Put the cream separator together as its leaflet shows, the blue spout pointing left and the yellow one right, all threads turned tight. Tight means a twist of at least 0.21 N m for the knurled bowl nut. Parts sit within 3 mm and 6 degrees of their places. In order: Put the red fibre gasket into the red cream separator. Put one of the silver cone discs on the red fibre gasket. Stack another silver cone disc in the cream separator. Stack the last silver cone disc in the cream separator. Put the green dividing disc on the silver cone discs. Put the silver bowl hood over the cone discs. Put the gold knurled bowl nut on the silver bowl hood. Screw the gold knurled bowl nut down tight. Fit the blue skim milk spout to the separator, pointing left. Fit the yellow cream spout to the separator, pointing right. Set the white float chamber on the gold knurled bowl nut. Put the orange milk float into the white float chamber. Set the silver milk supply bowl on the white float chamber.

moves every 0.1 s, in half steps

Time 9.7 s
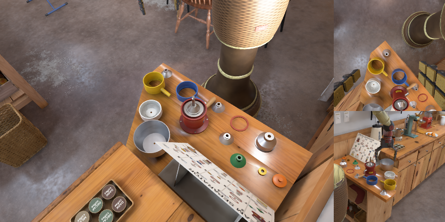C556 R480636475500600501599500516132e547494507

R502496502
B500499503
B502498510
B504496521
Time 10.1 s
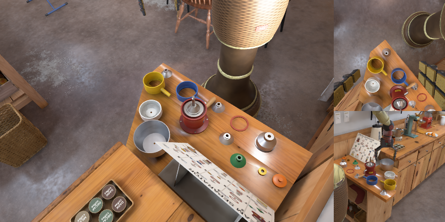C556 R481636472500600500598500518132e547494506

B506494532
R502498500 B507492542
B509490551
B511488559
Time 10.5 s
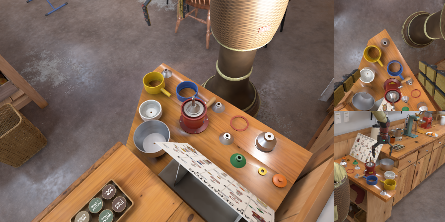C556 R487636454500600501595500531132e549494497

B513487566
B514487573
B514486578
B515485581
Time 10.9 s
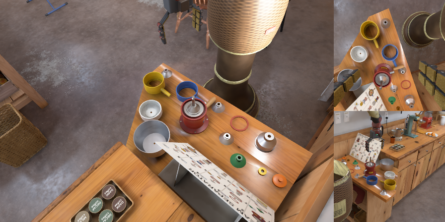C556 R503636426500600501586500550132e554494482

B515484582
B516484582
B515485581
B515485579
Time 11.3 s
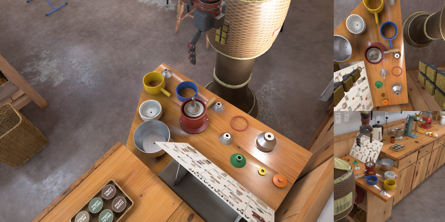C556 R527636400500600501572500569132e563494467

B514486575
B513487570
B512488563
B510489555
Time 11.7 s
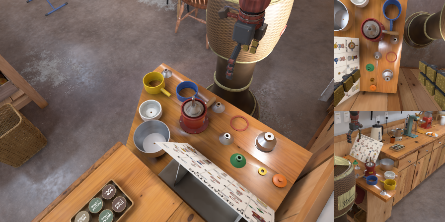C556 R551636384499600501557500582132e573493456

B508491546
B506493536
B505495526
B503497515
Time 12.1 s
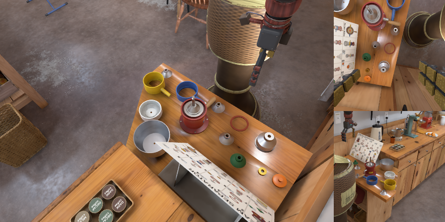C556 R564636377499600501549500587132e580493450

hold
hold
hold
hold
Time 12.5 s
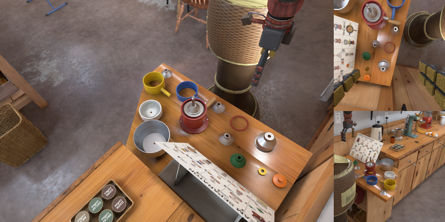C556 R564636377500600500548500587132e581493450

hold
R500512502500508500472
R498532504500516500500
R496562508500524500500
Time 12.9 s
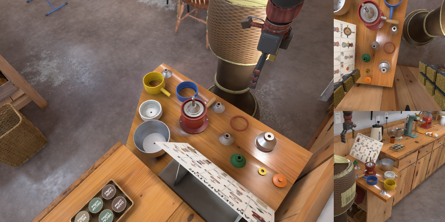C556 R564641377500600501555500583132e580495448

R494586506498528500500
R494600508498530500500
R496600506498530500500
R498598506498528500500
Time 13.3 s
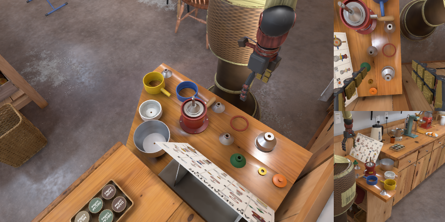C556 R563662378500600501572499569104e577505436

R498598508498528500500
R496598508498528500500
R496598506498528500500
R496598508498528500500
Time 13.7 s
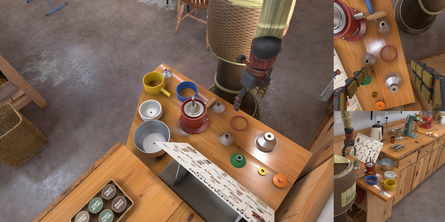C556 R562683379500600501585499553104e574519424

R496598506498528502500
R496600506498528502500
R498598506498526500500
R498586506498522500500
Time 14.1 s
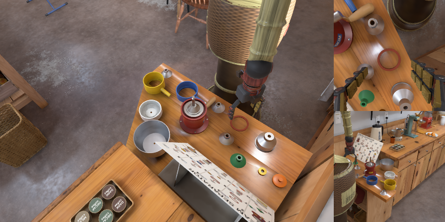C556 R562705379500600501594500535104e571535414

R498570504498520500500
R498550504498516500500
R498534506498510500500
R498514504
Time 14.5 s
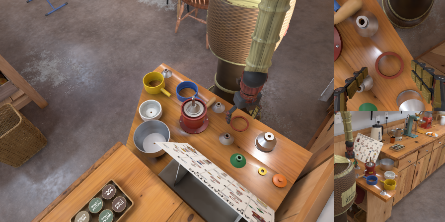C556 R562715380500600501597500526104e569546410

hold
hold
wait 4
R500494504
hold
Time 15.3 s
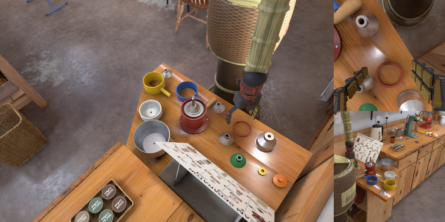C556 R561715380500600500597500526104e569546410

hold
hold
R500486498500484500500
R502476492500466500500
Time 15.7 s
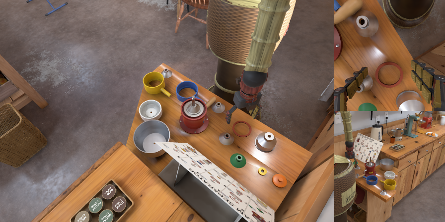C556 R562714380500600500595500530104e569546410

R504480486498446500500
R504492484500430500500
R504504480500420500500
R504508478500420500500
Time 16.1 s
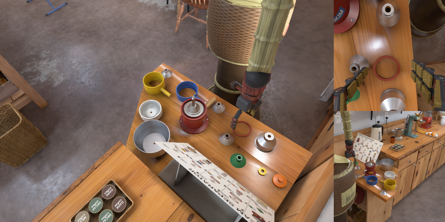C556 R562713376500600500571500570104e571545409

R506512484500430500500
R504508486498442500500
R502506492498456500500
R502504496500472500500
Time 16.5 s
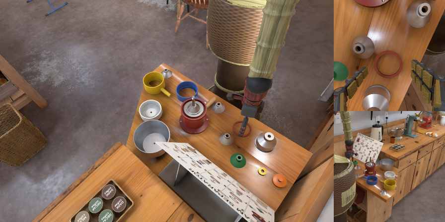C556 R563715372500600500534500594104e571548408

R500500500500486500500
hold
R500496502
hold
hold
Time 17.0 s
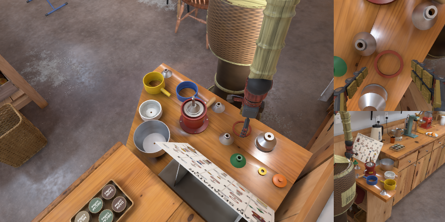C556 R564716372500600500528500596104e572549407

hold
R498518502
R498536500
R498538502
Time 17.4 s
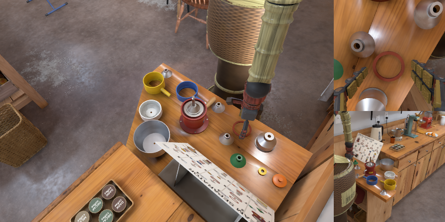C556 R563721372500600501528499596104e571553406

R498522500
R500508504
hold
hold
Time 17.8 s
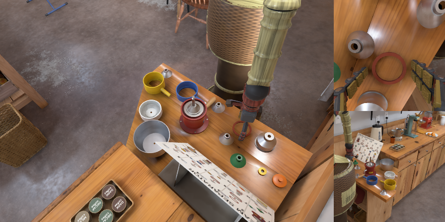C556 R563723372500600500528500596104e571556405

hold
R500496502500500500472
hold
hold
hold
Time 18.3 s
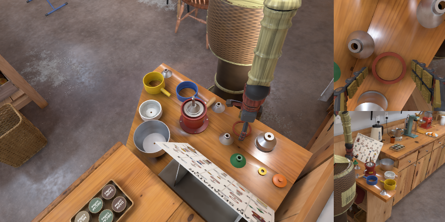C556 R564723372500600500528500596102e571555405

hold
hold
R498498502
hold
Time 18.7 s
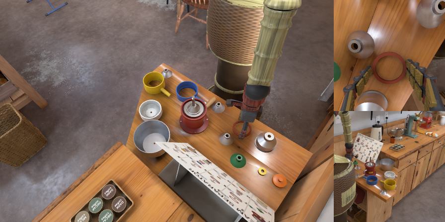C556 R563723372500600500528500596083e571555405

R498494502
R496474504
R490450504
R476426508
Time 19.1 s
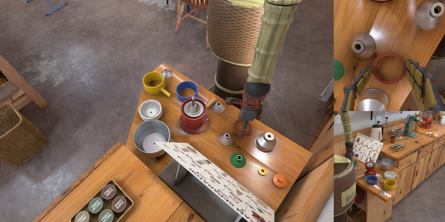C556 R563719372500600500528500596082e571551407

R462410513
R452404517
R448408517
R444412517
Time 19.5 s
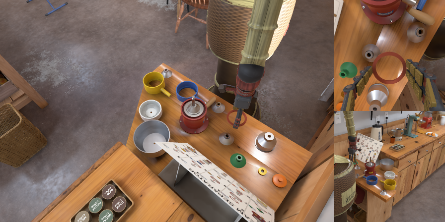C556 R554700375500600499528500596082e566535415

R440412517
R438414519
R436416521
R432418523
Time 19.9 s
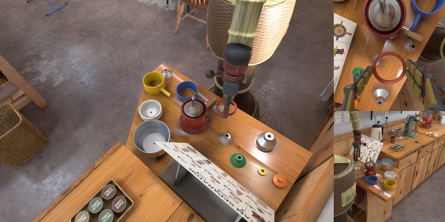C556 R541683378500600500528500596082e561522426

R426424523
R420432523
R416444525
R412474527
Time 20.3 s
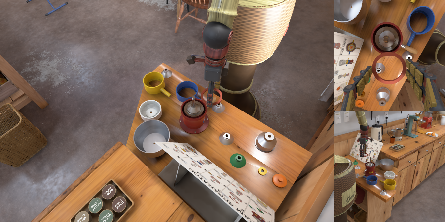C556 R525669383500600500528500596082e555514435

R414510527
R434552521
R460582515
R482588508
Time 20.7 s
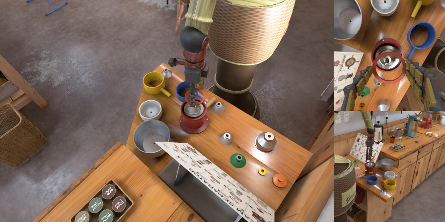C556 R511678387501600501528499596082e544522434

R494574504
R502554502
R504536502
R502516502
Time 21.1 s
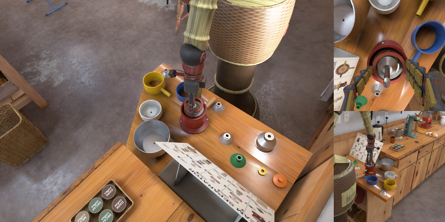C556 R510690387500600501528499596082e541531429

hold
hold
hold
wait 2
R504498500
